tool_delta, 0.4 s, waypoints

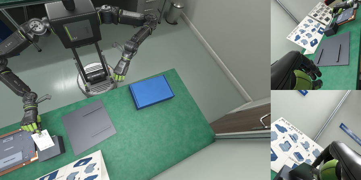R -466 798 49, 33 55 -77, 22 -84 -50, 0, tips 15 42 124, 16 54 125, 6 44 66, -10 41 59, -21 41 53. L -44 739 392, -11 97 -24, 42 26 87, 4, tips 15 -37 125, 21 -56 126, 4 -57 126, -13 -57 122, -28 -59 109. Base. Camera 1740, 10 92 39, 99 -10 0

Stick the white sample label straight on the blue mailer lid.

R496497422500501499500t501503499i500497499m500500500r500500500l500500500 L499500501500501499499t500500500i500500500m500500500r500499500l500500500 B500500500
